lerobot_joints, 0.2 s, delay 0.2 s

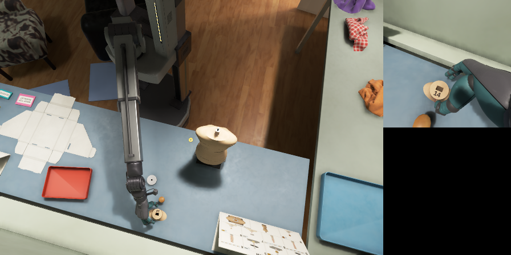R joints -37 77 270 11 -34 22, 708 573 786, -12 40 -91, 96 29 0, 68, tips 15 6 122, 24 89 123, 6 90 123, -9 31 78, -18 32 70. Torso joints 627. Base. Camera 635 755 2178, -29 -18 -94, -52 86 0
{"j1.pos": -37.5, "j2.pos": 77.2, "j3.pos": 270.1, "j4.pos": 10.8, "j5.pos": -34.2, "j6.pos": 22.3, "grip.pos": 73, "thumb_x.pos": 15.2, "thumb_y.pos": 6.1, "thumb_z.pos": 122.1, "index_x.pos": 23.9, "index_y.pos": 89.0, "index_z.pos": 122.5, "middle_x.pos": 6.3, "middle_y.pos": 89.5, "middle_z.pos": 123.1, "ring_x.pos": -8.5, "ring_y.pos": 31.0, "ring_z.pos": 78.4, "little_x.pos": -18.5, "little_y.pos": 31.9, "little_z.pos": 70.4, "t1.pos": 627.4, "forward.pos": 0.0, "left.pos": 0.0, "turn_left.pos": 0.0}

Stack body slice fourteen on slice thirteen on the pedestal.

{"j1.pos": -38.2, "j2.pos": 75.5, "j3.pos": 278.9, "j4.pos": 10.9, "j5.pos": -32.4, "j6.pos": 22.5, "grip.pos": 74, "thumb_x.pos": 15.3, "thumb_y.pos": 6.0, "thumb_z.pos": 122.1, "index_x.pos": 23.9, "index_y.pos": 89.0, "index_z.pos": 122.5, "middle_x.pos": 6.3, "middle_y.pos": 89.5, "middle_z.pos": 123.1, "ring_x.pos": -8.5, "ring_y.pos": 30.9, "ring_z.pos": 78.2, "little_x.pos": -17.3, "little_y.pos": 32.3, "little_z.pos": 70.5, "t1.pos": 627.4, "forward.pos": 0.1, "left.pos": -0.2, "turn_left.pos": 0.0}
